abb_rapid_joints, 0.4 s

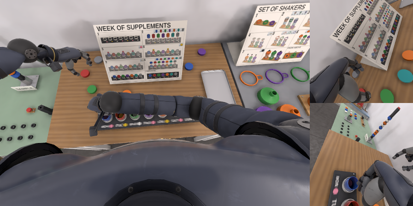R joints 32 -4 -79 100 16 -75 25, 305 214 95, 0 -1 -100, 47 88 -1, 0, tips 21 44 80, 18 48 125, 6 44 74, -10 40 66, -22 39 60. L joints 64 70 -83 102 84 -38 -10, 520 301 153, 0 0 -100, -77 64 0, 58, tips 15 -10 124, 24 -83 126, 6 -83 125, -10 -40 66, -21 -39 60. Torso joints 809. Base. Head -6 69. Camera 105 -5 674, 36 -4 -93, -10 -100 0
T_ROB_R: MoveAbsJ [32.0,-3.7,-78.9,100.3,16.4,-74.6,25.4], vmax, fine, tool0;
T_ROB_R: g_MoveTo 0.0;
T_ROB_R: Set_thumb [21.1,44.3,80.1];
T_ROB_R: Set_index [17.6,47.7,124.5];
T_ROB_R: Set_middle [6.2,43.8,74.2];
T_ROB_R: Set_ring [-9.9,40.4,66.1];
T_ROB_R: Set_little [-22.5,38.7,59.8];
T_ROB_L: MoveAbsJ [64.2,69.7,-83.4,102.1,83.8,-38.2,-10.2], vmax, fine, tool0;
T_ROB_L: g_MoveTo 58.0;
T_ROB_L: Set_thumb [14.8,-10.1,124.5];
T_ROB_L: Set_index [23.8,-83.3,125.6];
T_ROB_L: Set_middle [6.1,-83.0,125.4];
T_ROB_L: Set_ring [-10.2,-40.2,65.9];
T_ROB_L: Set_little [-21.5,-39.5,59.7];
Set_torso [808.7];
Set_base [0.0,0.0,0.0];
Set_head [-5.6,68.8];

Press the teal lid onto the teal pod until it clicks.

T_ROB_R: MoveAbsJ [37.4,-3.0,-87.1,91.2,23.2,-60.9,24.0], vmax, fine, tool0;
T_ROB_R: Set_thumb [21.1,44.5,80.2];
T_ROB_R: Set_index [16.9,48.5,125.0];
T_ROB_R: Set_middle [6.2,43.8,74.1];
T_ROB_R: Set_ring [-10.0,39.7,66.1];
T_ROB_R: Set_little [-22.2,38.7,60.2];
T_ROB_L: MoveAbsJ [64.1,69.8,-83.4,102.1,84.1,-38.0,-10.5], vmax, fine, tool0;
T_ROB_L: Set_thumb [15.0,-9.7,124.4];
T_ROB_L: Set_index [23.8,-83.5,125.6];
T_ROB_L: Set_middle [6.0,-83.2,125.4];
T_ROB_L: Set_ring [-10.3,-40.1,65.8];
T_ROB_L: Set_little [-20.9,-39.5,59.0];
Set_base [0.0,-0.1,0.0];
Set_head [-5.6,68.7];
